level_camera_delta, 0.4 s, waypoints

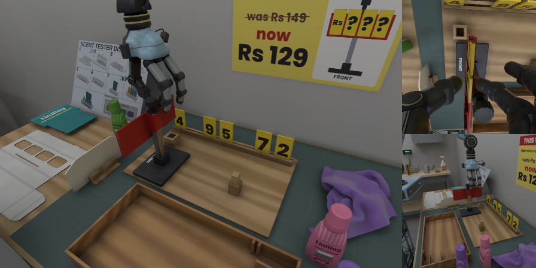R -143 281 585, 4 100 -5, 85 -6 -52, 20, tips 0 -22 176, 30 63 178, 0 21 178, -30 62 178. Camera 1349, -3 57 82, 100 5 0

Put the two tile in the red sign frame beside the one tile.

R502475499500500500499t500500500i500501500m500500500r500500500
